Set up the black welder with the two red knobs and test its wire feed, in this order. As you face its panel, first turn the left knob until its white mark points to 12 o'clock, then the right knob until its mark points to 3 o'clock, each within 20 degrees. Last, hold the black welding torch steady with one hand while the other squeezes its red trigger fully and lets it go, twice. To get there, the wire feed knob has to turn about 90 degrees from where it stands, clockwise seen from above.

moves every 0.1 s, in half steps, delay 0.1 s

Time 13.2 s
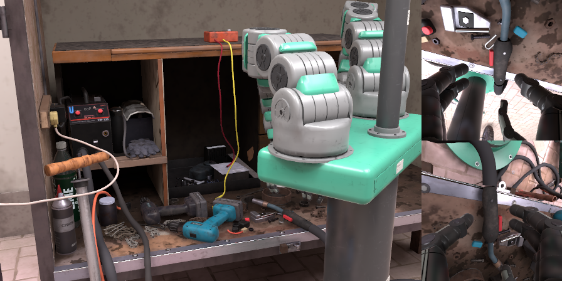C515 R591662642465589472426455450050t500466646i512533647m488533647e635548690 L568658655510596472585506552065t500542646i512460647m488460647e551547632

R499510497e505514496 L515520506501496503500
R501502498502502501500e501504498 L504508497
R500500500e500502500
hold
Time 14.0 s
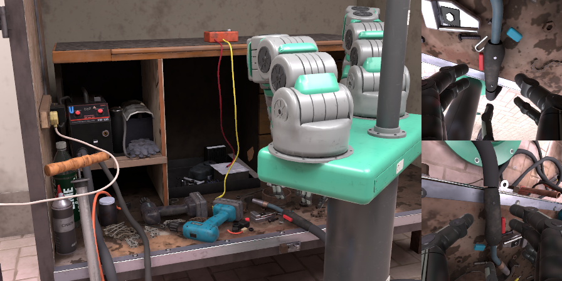C515 R590664641464590474425456451050t500466646i512533647m488533647e636550689 L571662656508596473584508554065t500542646i512460647m488460647e552549633

R481544485500502500500 L503548486500502500500
R479548484 L503550486
R482542487 L505548487
R485536489 L504542489e517524503
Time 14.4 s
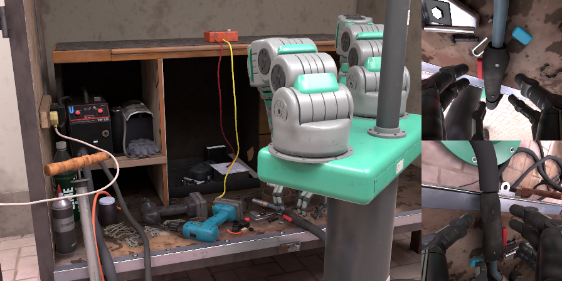C515 R585675637464590474425456452050t500466646i512533647m488533647e631562687 L572674652508596472585508553065t500542646i512460647m488460647e553560632

R488530493 L503532490
R490524494 L502524492
R494514494 L500516496
hold
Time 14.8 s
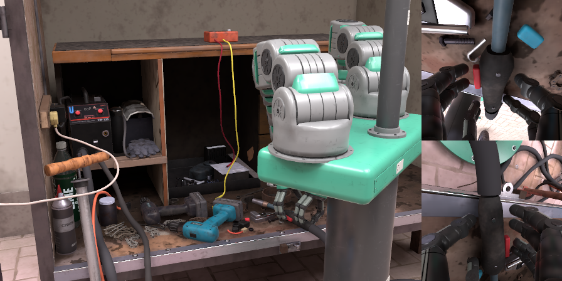C515 R584680636465590475424457451045t500470644i512533647m488533647e628566686 L572680651508596472585508553065t500542646i512460647m488460647e555564632

Rt500494502 L500500500
Rt500502502i500494500m500494500 Lt500495500i500505500m500505500
Rt500508502i500489500m500489500 Lt500494499
Rt500508501i500488500m500488500 Lt500498500i500502500m500502500
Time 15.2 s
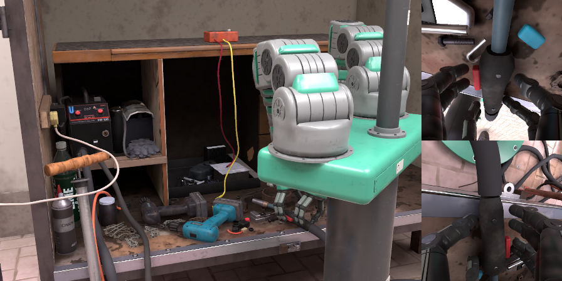C515 R584680636465590475424457451037t500474645i512528647m488528647e627566686 L572680650508596472585508553059t500538646i512463647m488463647e555563632

Rt500499501i500499500m500499500 Lt500497500i500503500m500503500
Rt500500499i500501499m500501499 Lt500500501i500501500m500501500
Lt500499500
Rt500506499i500495499m500494499
